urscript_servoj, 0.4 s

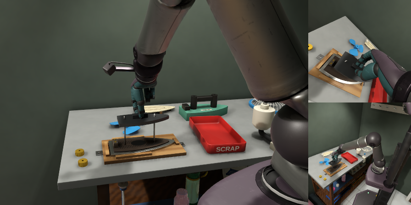R joints -64 35 -65 113 31 20 3, 536 47 128, -2 -7 -100, 95 -32 0, 9, tips 15 35 124, 23 59 125, 6 58 125, -9 40 57, -21 41 52. Torso joints 625. Base. Camera -133 435 426, 79 -52 -32, -54 -84 1
servoj([-1.1111, 0.6157, -1.1303, 1.9693, 0.5442, 0.3464, 0.0584])
rq_move(232)
set_thumb([0.015, 0.035, 0.124])
set_index([0.023, 0.059, 0.125])
set_middle([0.006, 0.058, 0.125])
set_ring([-0.009, 0.040, 0.057])
set_little([-0.021, 0.041, 0.052])
set_torso([0.625])
set_base([0.000, 0.000, 0.0000])

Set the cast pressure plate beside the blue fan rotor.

servoj([-1.0396, 0.5601, -1.1633, 1.8853, 0.4949, 0.4399, 0.0082])
rq_move(255)
set_thumb([0.018, 0.057, 0.114])
set_index([0.022, 0.047, 0.121])
set_middle([0.005, 0.046, 0.119])
set_ring([-0.010, 0.041, 0.056])
set_little([-0.021, 0.042, 0.051])
